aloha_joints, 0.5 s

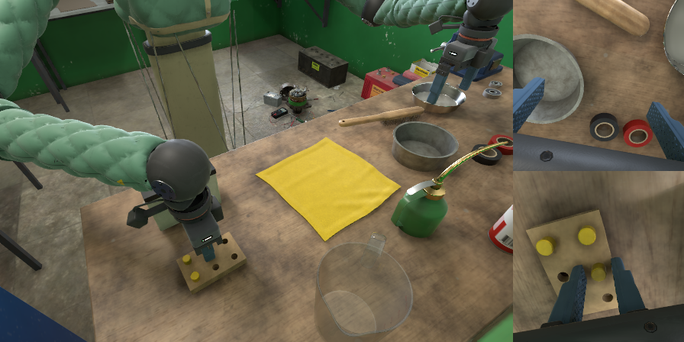R joints 54 40 -62 89 63 -91 -50, 838 -260 912, 0 0 -100, -100 -2 0, 28. L joints 41 44 -30 95 56 -109 26, 808 420 1021, 0 0 -100, 0 100 0, 110. Torso joints 822. Base. Camera 1150 -291 1396, -64 31 -70, 48 88 -5
[0.709, 0.769, -0.532, 1.654, 0.983, -1.909, 0.462, 1.00, 0.942, 0.704, -1.090, 1.552, 1.099, -1.591, -0.867, 0.25, 0.822, 0.000, 0.000, 0.000]

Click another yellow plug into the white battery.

[0.709, 0.769, -0.532, 1.654, 0.983, -1.909, 0.462, 1.00, 0.943, 0.703, -1.090, 1.552, 1.099, -1.593, -0.867, 0.00, 0.822, 0.000, 0.000, 0.000]
